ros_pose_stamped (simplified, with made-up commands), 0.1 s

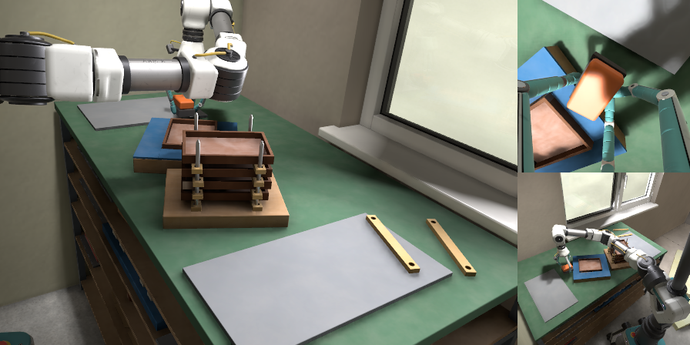R 545 -497 858, -8 4 -100, 36 -93 -7, 35, tips 0 -44 198, 6 13 194, -3 13 193. Base. Camera -738 -484 1290, 88 -17 -44, -15 -99 8
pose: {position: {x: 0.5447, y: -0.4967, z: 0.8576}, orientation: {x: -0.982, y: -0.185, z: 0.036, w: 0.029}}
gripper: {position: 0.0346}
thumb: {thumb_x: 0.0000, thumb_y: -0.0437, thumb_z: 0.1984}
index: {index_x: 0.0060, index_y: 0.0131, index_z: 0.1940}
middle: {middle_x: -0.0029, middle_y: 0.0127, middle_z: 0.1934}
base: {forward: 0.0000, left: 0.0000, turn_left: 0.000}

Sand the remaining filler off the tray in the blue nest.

pose: {position: {x: 0.5468, y: -0.4974, z: 0.8589}, orientation: {x: -0.982, y: -0.182, z: 0.031, w: 0.027}}
gripper: {position: 0.0198}
thumb: {thumb_x: -0.0010, thumb_y: -0.0074, thumb_z: 0.1903}
index: {index_x: -0.0029, index_y: -0.0069, index_z: 0.1870}
middle: {middle_x: 0.0052, middle_y: -0.0122, middle_z: 0.1854}
base: {forward: 0.0002, left: 0.0001, turn_left: 0.000}
